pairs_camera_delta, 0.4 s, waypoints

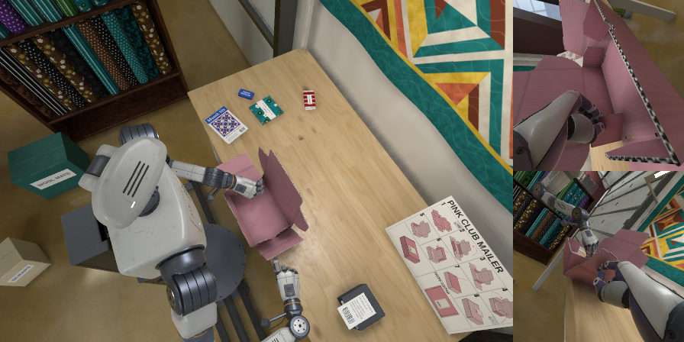R 91 374 1107, -7 -23 97, -14 -96 -24, 0, tips 33 78 95, 29 109 122, 5 41 64, -10 37 58, -22 37 55. L 4 67 1234, 53 -16 83, -72 -61 34, 0, tips 17 -42 123, 21 -55 126, 4 -52 126, -11 -40 118, -28 -49 110. Base. Camera 2021, -2 -40 -92

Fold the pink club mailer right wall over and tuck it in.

R: position x=+17 y=-64 z=-12 rotation rx=-6.4 ry=+2.1 rz=-13.1 thumb thumb_x=+1 thumb_y=+0 thumb_z=+0 index index_x=+0 index_y=+4 index_z=-1 middle middle_x=+0 middle_y=+0 middle_z=+0 ring ring_x=+0 ring_y=+0 ring_z=+0 little little_x=+0 little_y=+0 little_z=-1 | L: position x=+0 y=+2 z=+3 rotation rx=-0.2 ry=-0.3 rz=+0.5 grip=+1 thumb thumb_x=+2 thumb_y=-32 thumb_z=-18 index index_x=-2 index_y=+22 index_z=-11 middle middle_x=+1 middle_y=+10 middle_z=-5 ring ring_x=-1 ring_y=-5 ring_z=+3 little little_x=+0 little_y=-1 little_z=+0 | base forward=+0 left=+0 turn_left=+0.0
